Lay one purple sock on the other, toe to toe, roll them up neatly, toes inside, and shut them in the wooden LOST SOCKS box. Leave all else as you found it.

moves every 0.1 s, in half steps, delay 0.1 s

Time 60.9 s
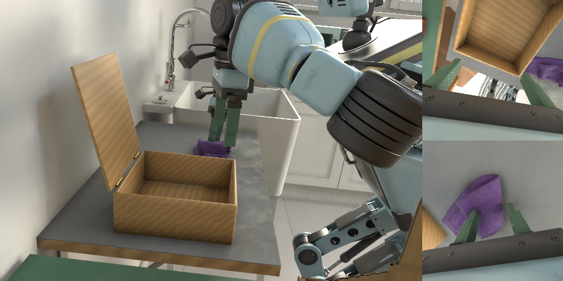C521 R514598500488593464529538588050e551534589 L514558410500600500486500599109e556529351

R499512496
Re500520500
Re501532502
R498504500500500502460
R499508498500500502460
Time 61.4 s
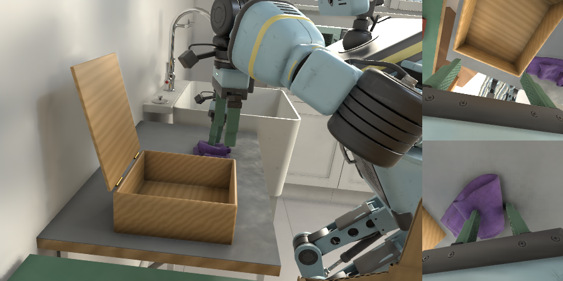C521 R514601499488591461528540587041e551541591 L514558410500600500486500599109e556528351

R497508495
R497510493
R499510496500500498497
hold
R500498500509498496500
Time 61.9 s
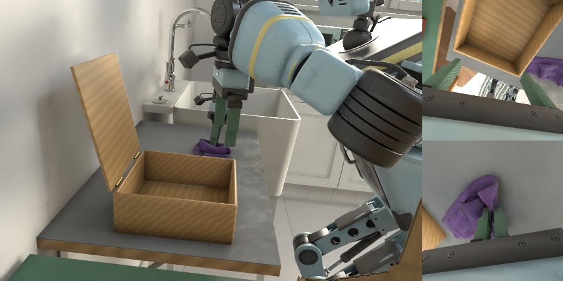C521 R513601498488591460527541587007e551542590 L514558410500600500486500599109e556528351

R502478500524490493500
R503460495537482490500
R503450486545478490500
R504452476549476491500
R504460464549474493500
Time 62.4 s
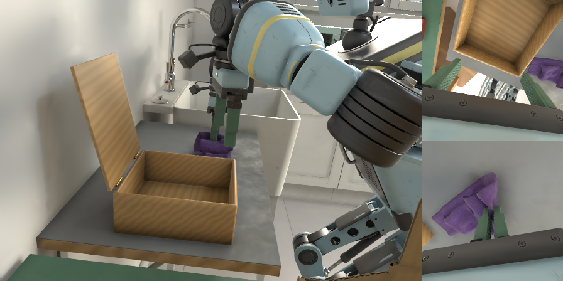C521 R514593496498599487516513598007e544533578 L514558410500600500486500599109e556528351

R505472454548472495500e470450365
R503486445549470499500e481458356
R504500441547468503500
R504520441540466505500
R504536450532468505500
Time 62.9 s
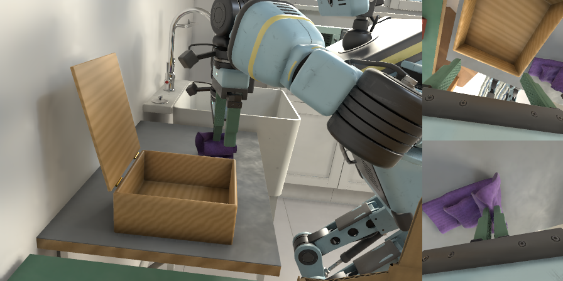C521 R515589482496595531489469594006e537522542 L514558410500600500486500599109e556528351

R503544464521472505500
R503536480514480503506
R502516490
R502496490498498500518
R503486486492498498500
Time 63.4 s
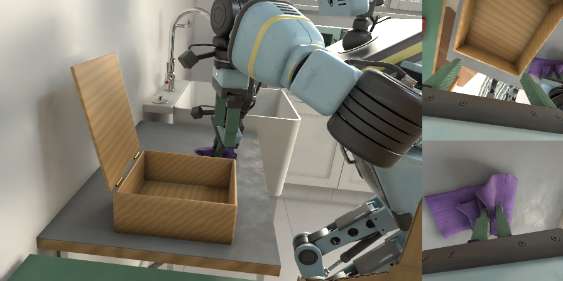C521 R515596475487589543474455585019e538526524 L514558410500600500486500599109e556529351

R504474484482500496510
R506462483469504493500
R502456490459508490507
R499462506451510488500
R492470525450510486506
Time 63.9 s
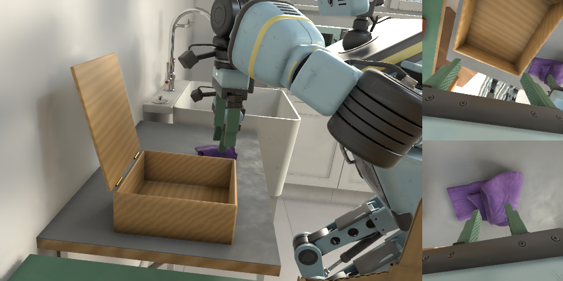C521 R516587472494598519474480595044e537523533 L514558410500600500486500599109e556529351

R485476546452508486500
R483482555459506490503e513522616
R486490552473504494500
R489496537487504495500
R494500515497502497500
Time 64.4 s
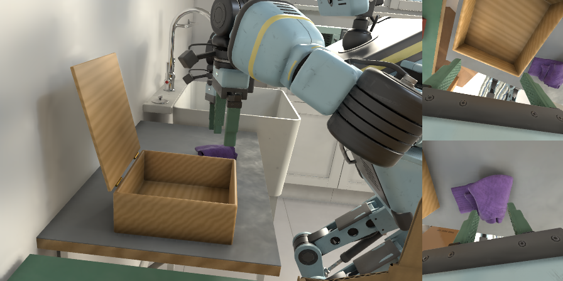C521 R513582484503599483481517597052e539528564 L514558411500600500486500599109e556528351

hold
hold
hold
hold
R504516507494504501500
R507534512488510499500
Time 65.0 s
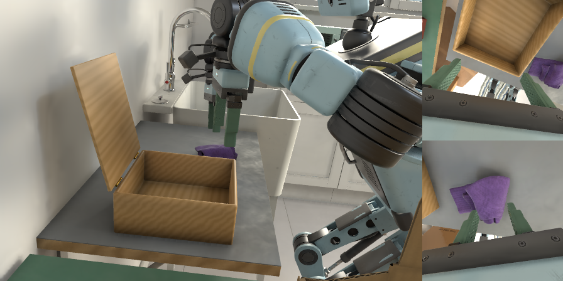C521 R512582485504598483481517597052e540529566 L514558410500600500486500599109e556528351

R507546512480518499500
R506550508474522498500
R504550501472524497500
R501548496474524498500
R501538494480516499500
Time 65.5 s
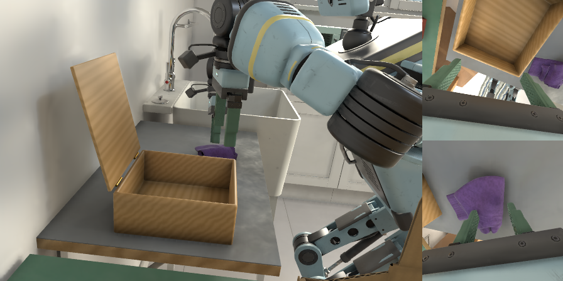C521 R514594486501593464497536593052e544540578 L514558410500600500486500599109e556528351

R501528494488510499460e507520512
R499518494496504501460
R499512496500502502460
R499512496500500500490
R500510498500500498490
